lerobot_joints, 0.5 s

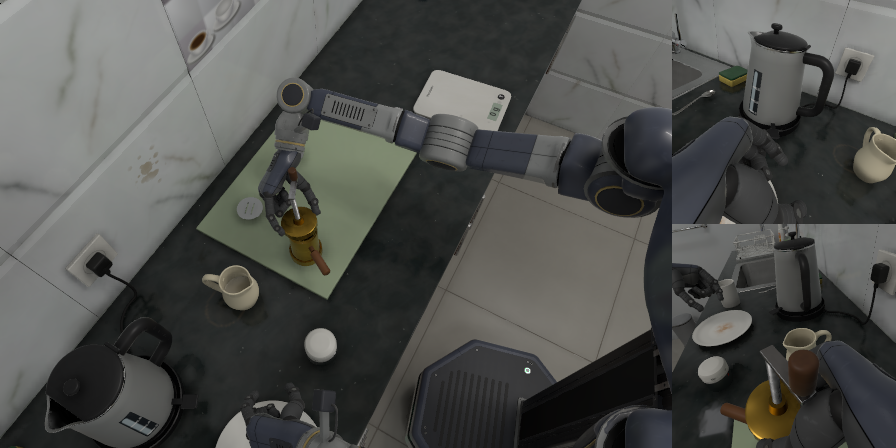R joints 15 73 -30 23 84 -97 -34, 607 -117 1044, -53 45 -72, 64 77 0, 45, tips 15 5 124, 14 85 125, 6 45 63, -10 42 56, -22 42 51. L joints 55 29 -47 111 35 -73 51, 544 210 1050, 33 -63 -71, -89 -46 0, 26, tips 15 -19 124, 15 -75 125, 6 -44 74, -10 -40 66, -22 -39 60. Torso joints 636. Base. Camera 379 317 1881, 16 -46 -87, -96 -27 -3
{"right_j1.pos": 15.0, "right_j2.pos": 73.1, "right_j3.pos": -29.8, "right_j4.pos": 22.6, "right_j5.pos": 83.5, "right_j6.pos": -97.0, "right_j7.pos": -33.5, "right_grip.pos": 47, "right_thumb_x.pos": 15.2, "right_thumb_y.pos": 5.2, "right_thumb_z.pos": 124.5, "right_index_x.pos": 14.2, "right_index_y.pos": 85.2, "right_index_z.pos": 125.2, "right_middle_x.pos": 6.4, "right_middle_y.pos": 44.7, "right_middle_z.pos": 62.8, "right_ring_x.pos": -10.5, "right_ring_y.pos": 42.3, "right_ring_z.pos": 56.0, "right_little_x.pos": -21.9, "right_little_y.pos": 41.6, "right_little_z.pos": 51.3, "left_j1.pos": 54.5, "left_j2.pos": 29.1, "left_j3.pos": -46.8, "left_j4.pos": 110.8, "left_j5.pos": 35.3, "left_j6.pos": -73.3, "left_j7.pos": 51.2, "left_grip.pos": 27, "left_thumb_x.pos": 15.2, "left_thumb_y.pos": -18.6, "left_thumb_z.pos": 124.5, "left_index_x.pos": 15.2, "left_index_y.pos": -75.4, "left_index_z.pos": 125.2, "left_middle_x.pos": 6.2, "left_middle_y.pos": -43.5, "left_middle_z.pos": 74.5, "left_ring_x.pos": -10.1, "left_ring_y.pos": -40.2, "left_ring_z.pos": 66.2, "left_little_x.pos": -21.6, "left_little_y.pos": -39.4, "left_little_z.pos": 59.7, "t1.pos": 635.8, "forward.pos": 0.0, "left.pos": 0.0, "turn_left.pos": 0.0}

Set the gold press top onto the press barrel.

{"right_j1.pos": 14.9, "right_j2.pos": 72.6, "right_j3.pos": -29.9, "right_j4.pos": 22.9, "right_j5.pos": 83.2, "right_j6.pos": -96.7, "right_j7.pos": -33.7, "right_grip.pos": 30, "right_thumb_x.pos": 17.6, "right_thumb_y.pos": 40.8, "right_thumb_z.pos": 118.6, "right_index_x.pos": 18.0, "right_index_y.pos": 51.3, "right_index_z.pos": 118.3, "right_middle_x.pos": 6.4, "right_middle_y.pos": 44.7, "right_middle_z.pos": 62.7, "right_ring_x.pos": -10.7, "right_ring_y.pos": 42.5, "right_ring_z.pos": 55.6, "right_little_x.pos": -21.4, "right_little_y.pos": 41.2, "right_little_z.pos": 51.7, "left_j1.pos": 54.5, "left_j2.pos": 29.0, "left_j3.pos": -46.8, "left_j4.pos": 110.8, "left_j5.pos": 35.3, "left_j6.pos": -73.3, "left_j7.pos": 51.2, "left_grip.pos": 27, "left_thumb_x.pos": 15.4, "left_thumb_y.pos": -18.3, "left_thumb_z.pos": 124.5, "left_index_x.pos": 15.2, "left_index_y.pos": -75.6, "left_index_z.pos": 125.2, "left_middle_x.pos": 6.5, "left_middle_y.pos": -43.5, "left_middle_z.pos": 74.3, "left_ring_x.pos": -10.1, "left_ring_y.pos": -39.8, "left_ring_z.pos": 66.2, "left_little_x.pos": -21.0, "left_little_y.pos": -39.3, "left_little_z.pos": 59.5, "t1.pos": 635.8, "forward.pos": 0.1, "left.pos": 0.0, "turn_left.pos": 0.0}
